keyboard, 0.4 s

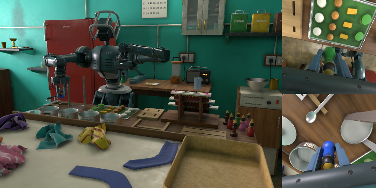R -523 360 1558, -1 100 0, 76 0 65, 34. L -118 263 1598, 0 100 0, -94 0 34, 34. Base. Camera 475, 0 22 98, 100 -1 0

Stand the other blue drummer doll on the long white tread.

R> d34 r70 w12 q20 x34 L> x33
